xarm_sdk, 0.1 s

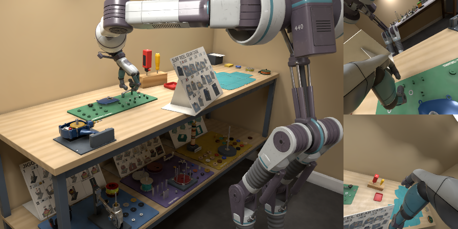R 597 68 567, 0 0 -100, 100 0 0, 119, tips 21 -14 152, 30 130 154, 6 130 155. L 607 470 75, -2 -2 -100, 82 58 -3, 11, tips 24 -36 133, 26 -81 135, 8 -54 93. Base. Camera -923 989 584, 83 -42 -37, -44 -90 3
right.set_servo_cartesian([596.8, 67.7, 567.0, 179.9, 0.0, 89.9])
right.set_gripper_position(850)
right.move_thumb(21.3, -13.6, 151.9)
right.move_index(29.9, 129.6, 153.6)
right.move_middle(5.8, 130.3, 154.5)
left.set_servo_cartesian([606.7, 470.3, 74.6, -178.3, 0.4, 125.2])
left.set_gripper_position(80)
left.move_thumb(24.1, -35.9, 133.3)
left.move_index(26.2, -80.7, 135.0)
left.move_middle(8.0, -54.4, 93.0)
base.move(0.0, 0.0, 0.0)

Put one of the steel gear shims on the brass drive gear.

right.set_servo_cartesian([597.2, 67.6, 566.7, 179.9, 0.0, 89.9])
right.move_thumb(21.2, -13.5, 151.9)
left.set_servo_cartesian([612.2, 466.4, 56.6, -178.6, -0.2, 116.7])
left.set_gripper_position(78)
left.move_thumb(24.0, -36.3, 133.0)
left.move_index(26.1, -80.3, 134.8)
left.move_middle(7.9, -54.4, 93.2)
base.move(-0.1, 0.0, 0.0)
